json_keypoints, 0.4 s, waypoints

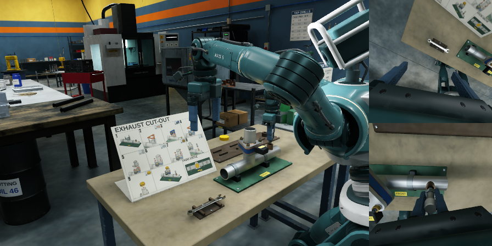R 339 -171 125, -1 -1 -100, 0 -100 1, 21. L 352 371 335, 0 0 -100, 0 -100 0, 110. Base. Camera -58 1002 554, 59 -76 -28, -80 -60 -4
{"right": {"points": [340.1, -169.6, 244.9, 339.4, -150.3, 124.7, 339.5, -191.7, 125.2]}, "left": {"points": [351.8, 370.6, 455.3, 351.9, 305.6, 335.3, 351.7, 435.6, 335.3]}, "base": [0.0, 0.0, 0.000]}

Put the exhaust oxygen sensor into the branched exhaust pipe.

{"right": {"points": [340.3, -170.4, 235.4, 339.6, -152.8, 115.2, 339.7, -190.6, 115.6]}, "left": {"points": [351.7, 370.4, 455.4, 351.8, 305.5, 335.4, 351.6, 435.5, 335.4]}, "base": [0.1, 0.0, 0.000]}
